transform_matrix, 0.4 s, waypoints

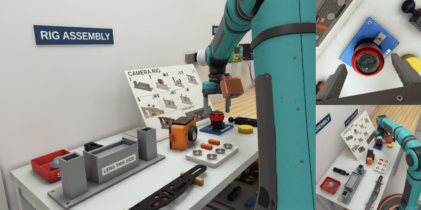R 559 -450 82, 0 0 -100, -51 -86 0, 80. Camera -36 334 323, 76 -61 -21, -63 -77 -5
matrix: 0.861 -0.509 -0.003 0.559 -0.509 -0.861 0.002 -0.450 -0.004 0.000 -1.000 0.082; gripper: 0.080

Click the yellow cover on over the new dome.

matrix: 0.945 -0.326 -0.003 0.512 -0.326 -0.945 0.002 -0.474 -0.004 -0.001 -1.000 0.118; gripper: 0.077
